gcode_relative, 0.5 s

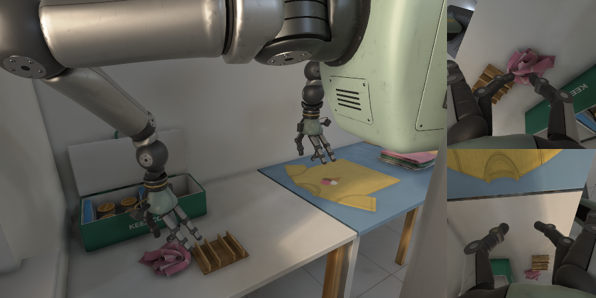R 531 -67 213, 2 0 -100, -95 -30 -2, 44, tips 0 -32 145, 23 103 129, 0 30 147, -23 102 129. L 278 480 127, -1 0 -100, 60 80 0, 24, tips 0 22 145, 23 -102 130, 0 -20 146, -23 -100 131. Base. Camera -312 401 573, 93 -15 -34, -17 -98 -3

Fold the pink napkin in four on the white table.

T1 G91 G1 X0.0 Y0.0 Z0.0 A0.0 B0.0 C0.0 S44.9
T2 G91 G1 X-2.3 Y5.2 Z-21.7 A-0.2 B0.1 C-32.0 S26.2
T2 M100 (index) 0.0 -0.2 -0.9
T2 M100 (ring) 0.0 -2.2 -2.0
